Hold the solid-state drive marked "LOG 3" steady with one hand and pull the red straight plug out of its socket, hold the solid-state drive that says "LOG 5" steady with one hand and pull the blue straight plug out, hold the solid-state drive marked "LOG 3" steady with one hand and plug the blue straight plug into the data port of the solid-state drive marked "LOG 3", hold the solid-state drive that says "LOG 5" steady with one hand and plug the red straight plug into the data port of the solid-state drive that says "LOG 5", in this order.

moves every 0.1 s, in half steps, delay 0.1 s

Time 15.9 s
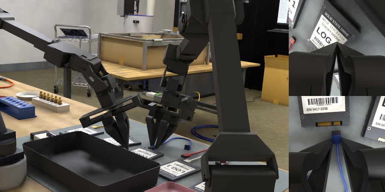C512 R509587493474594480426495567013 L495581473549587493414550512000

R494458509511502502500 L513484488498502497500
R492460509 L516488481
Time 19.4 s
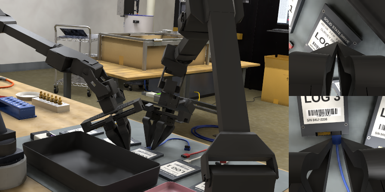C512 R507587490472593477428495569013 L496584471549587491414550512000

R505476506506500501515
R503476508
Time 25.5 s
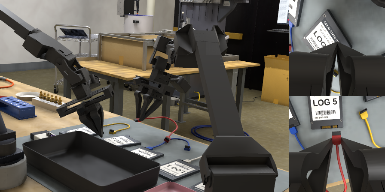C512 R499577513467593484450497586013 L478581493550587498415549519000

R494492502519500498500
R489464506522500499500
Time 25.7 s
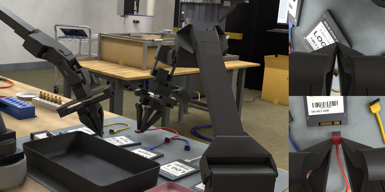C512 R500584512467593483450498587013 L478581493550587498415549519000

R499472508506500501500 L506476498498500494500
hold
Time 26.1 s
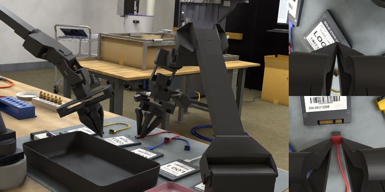C512 R500586512468593484450497586013 L478581493550587498415549519000

hold
R493470510511500502500 L510484500499500496500
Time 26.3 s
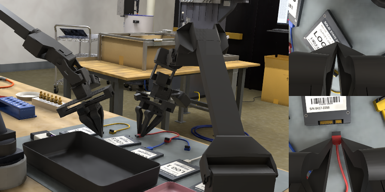C512 R500585512468593484450497586013 L478581493550587498415549519000

R487462512516500501500 L514494502
R484460509518500501500 L508504504499500498500
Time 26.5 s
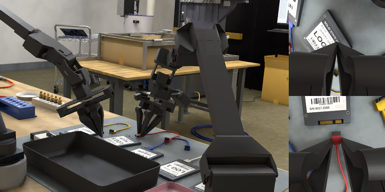C512 R500585512468593484450497586013 L478581493550587498415549519000

R483454508 L505514506500500500500
R482454506514500502500 L496520505500500503500
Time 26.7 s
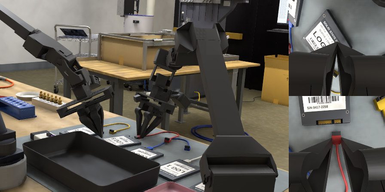C512 R500586512468594486450496587013 L478582493550587498415549519000

R481454504 L491530504502500506500
R480454503508500501500 L479546505502500513500
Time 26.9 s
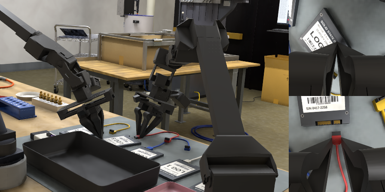C512 R500586512468594488450494587013 L478584494549587498415549519000

R478454504507500502500 L469564508503500518500
L466568511504500519500
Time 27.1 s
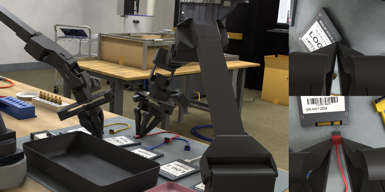C512 R499586512468594488451494587013 L478584494549587498415549519000

L466568511
hold
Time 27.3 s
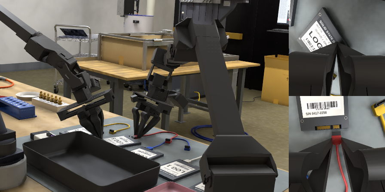C512 R498586511468594487450495587013 L478584494549587497414549518000

hold
hold
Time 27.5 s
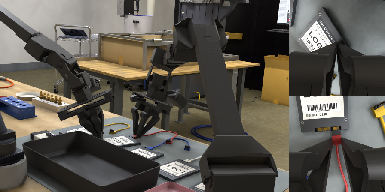C512 R498586511468594487450495587013 L478584494549587497414549518000

R493468508508500504500
R494478505506498505500
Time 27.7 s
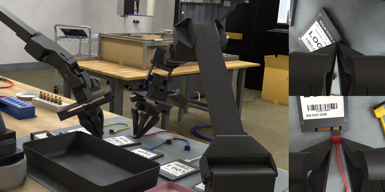C512 R498586511468594487450495587013 L478584494549587497414549518000

R486478501
R476478498504496505500
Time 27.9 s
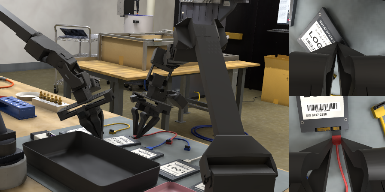C512 R498586511467593487450494587013 L478584494549587497414549518000

R475476496
hold
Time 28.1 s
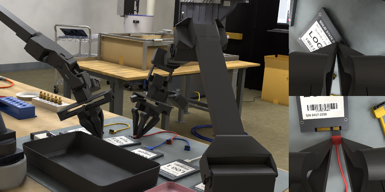C512 R498586511467593487450494587013 L478584494549587497414549518000

hold
hold
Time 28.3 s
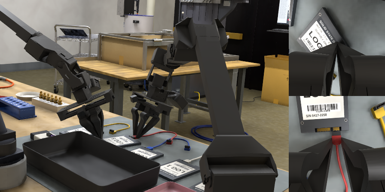C512 R497586511467593487450494587013 L478584494549587497414548518000

R476476498
hold
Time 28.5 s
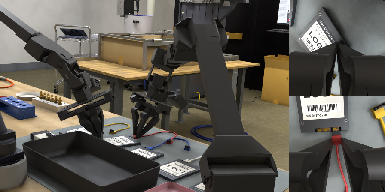C512 R497586511467593487450494587013 L478584494549587497414548518000

R476478498
R467486492500496503500 L468566517
R455496486496496505500 L469564523507498520500
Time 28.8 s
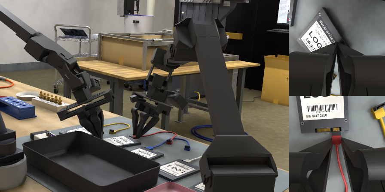C512 R497586511467593487450494586013 L478584494549587497414548518000

R435498479495492506500 L474562529506496518500
R413498470493488510500 L479560535508496517500
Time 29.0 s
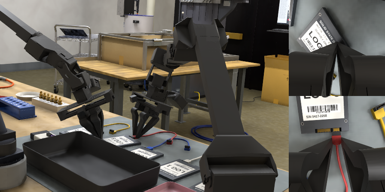C512 R497586511467593487450494587013 L478584494549587497414548518000

R409498468 L480558537506496515500
R408498466
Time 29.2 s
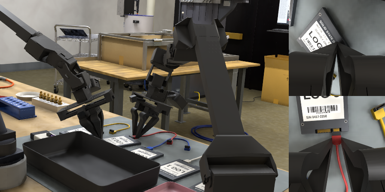C512 R497586511466593487451495587013 L478584494549587497414548518000

R410498470493488510500 L483558538
hold
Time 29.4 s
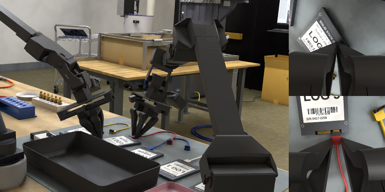C512 R497586511466593486451495587013 L477584494549587497414548518000

hold
R435498479496490508500 L474566532506496518500
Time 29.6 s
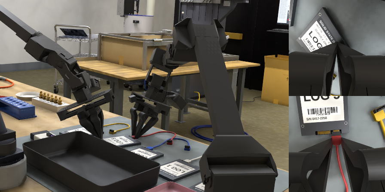C512 R496586510466593486451495587013 L477584494549587497414548518000

R453500487498494504500 L466572528507496520500
R438500481498492507500 L471570534
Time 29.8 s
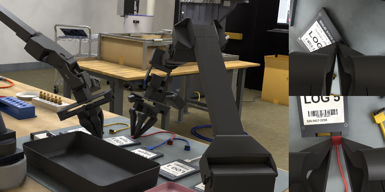C512 R496586510466593485450496587013 L477584494549587497414548518000

R419498475494488509500 L475566541
R414498472 L477564542508496517500
L479564543
R414496472
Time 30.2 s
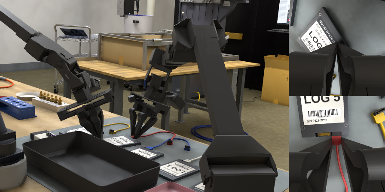C512 R496586510466593485450496587013 L477584494549587497414548517000

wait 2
R440498480496492505500 L473566530507496520500
R466498488498496504500 L466566518505498521500
R489490498503498500500 L464568512
R507482510506500498500 L463568510
R510480513509502498500
L462568509507500522500
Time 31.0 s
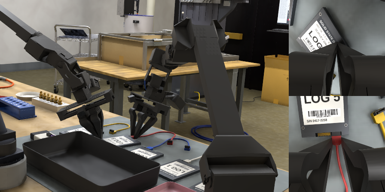C512 R496586510466593485451496587013 L477584494549587498414548517000

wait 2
R503478510507500500508
R499476508506500501515
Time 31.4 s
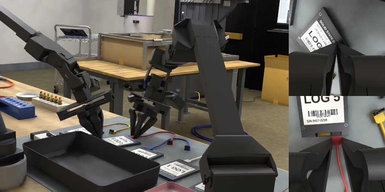C512 R496586510466593485451496587013 L477584494548587498414548517000

hold
R498476507
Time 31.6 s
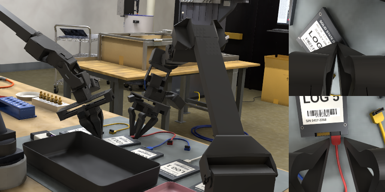C512 R496586510466593486451495587026 L477584494548587498414548517000

R498478507
R499472508 L466562508506502518500
R504442512508502501500 L485526504503502508500
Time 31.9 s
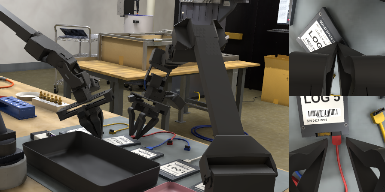C512 R496586510466593485450496587028 L477584494548588498414548517000

R512406516511502502506 L504484499500500497500
R522372513 L513450498498500491500
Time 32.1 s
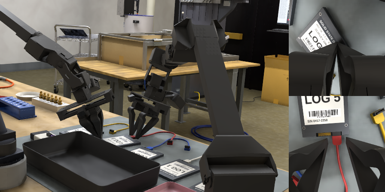C512 R496586510466593485451496587028 L477584494548588498414548517000

R536344508514500502516 L516420498498500487500
R549334489514500502500 L515398496
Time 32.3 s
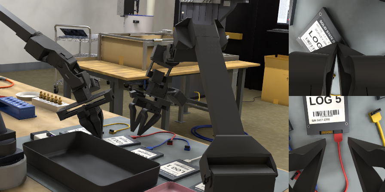C512 R498581510466593484451497587038 L477584494548588498414548517000

R562340469511500502512 L509380496
R565360457 L482374503496500488500
